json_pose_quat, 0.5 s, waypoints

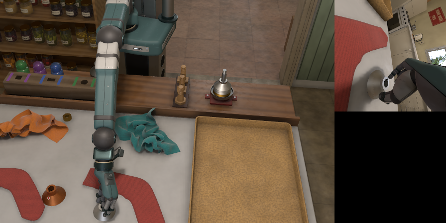R 814 215 35, 32 -30 -90, 68 73 0, 29, tips 15 16 125, 15 77 126, 6 44 74. Base. Camera 1409 628 1163, -68 -21 -70, -30 95 0
{"arm": {"position": [0.814, 0.215, 0.035], "rotation": [0.210, 0.359, 0.906, -0.082], "gripper": 0.029, "thumb": [0.015, 0.016, 0.125], "index": [0.015, 0.077, 0.126], "middle": [0.006, 0.044, 0.074]}, "base": [0.000, 0.000, 0.000]}

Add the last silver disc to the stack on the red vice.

{"arm": {"position": [0.816, 0.213, 0.035], "rotation": [0.041, 0.554, 0.831, -0.025], "thumb": [0.015, 0.017, 0.125]}}
